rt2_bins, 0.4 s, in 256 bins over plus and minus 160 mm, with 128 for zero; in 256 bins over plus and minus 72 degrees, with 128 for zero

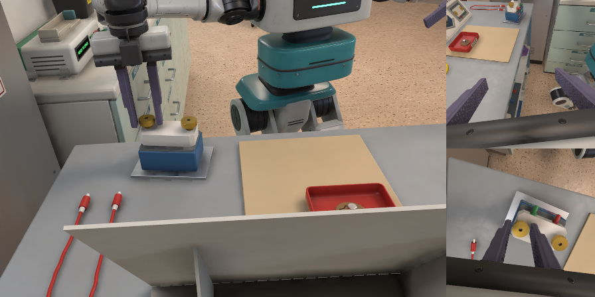R 398 -540 104, 0 0 -100, 20 98 0, 36. L 451 110 188, -9 -82 -56, -100 4 9, 128. Camera 1065 -589 449, -80 24 -55, 32 95 -6

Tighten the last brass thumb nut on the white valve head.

0 128 128 128 128 128 123 213 128 128 128 128 128 128 0
